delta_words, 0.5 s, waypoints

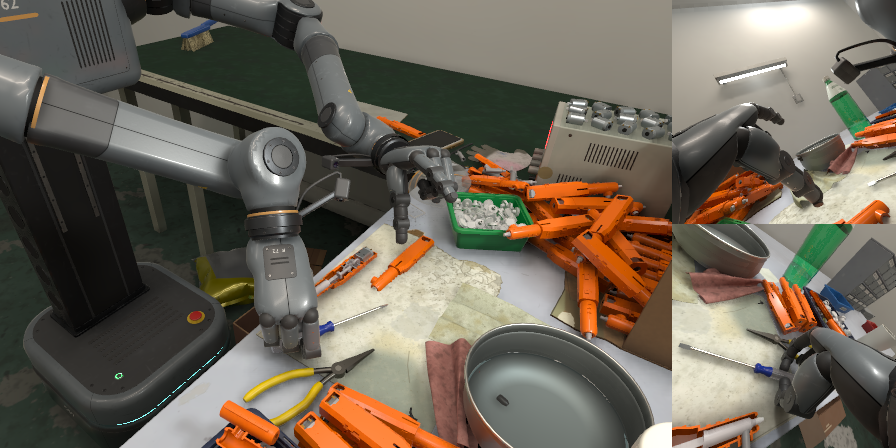R -37 439 372, 1 100 0, 18 -1 -98, 0, tips 17 33 107, 25 56 109, 6 45 64, -14 43 56. L 135 339 505, 28 53 -80, -32 84 45, 73, tips 33 14 121, 30 -110 121, 6 -40 65, -13 -38 59. Camera 1192, 1 57 82, 100 -2 0

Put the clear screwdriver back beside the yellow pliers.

R right 0 tipaway 0 open 11t501493500i500509500m500499507r500498506 L right 0 open 1t500500500i500500500m500500500r500500500
